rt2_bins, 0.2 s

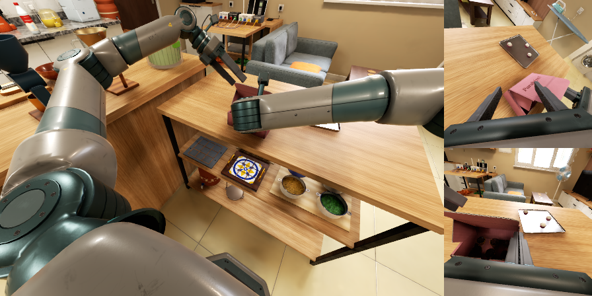R 633 159 111, 89 0 -45, -1 -100 -2, 1. L 686 339 156, 29 -67 -68, -47 -72 51, 89. Base. Camera 120 46 443, 57 37 -74, 54 -84 0

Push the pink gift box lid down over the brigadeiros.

0 128 128 128 128 128 128 249 133 107 121 116 140 105 77 128 128 128
